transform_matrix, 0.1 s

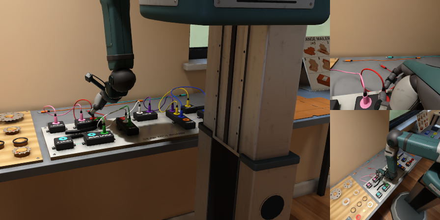R 197 -477 54, 53 -29 -80, -43 -90 4, 3, tips 19 33 106, 19 57 108, 6 45 63. Base. Camera 354 644 426, -34 -89 -31, -94 35 2
matrix: 0.731 -0.432 0.529 0.197 -0.326 -0.901 -0.286 -0.477 0.600 0.037 -0.799 0.054; gripper: 0.003; thumb: 0.019 0.033 0.106; index: 0.019 0.057 0.108; middle: 0.006 0.045 0.063
base: 0.000 0.000 0.000

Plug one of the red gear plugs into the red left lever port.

matrix: 0.867 -0.290 0.404 0.196 -0.263 -0.957 -0.123 -0.476 0.423 0.000 -0.906 0.060; gripper: 0.006; thumb: 0.019 0.031 0.106; index: 0.019 0.059 0.108
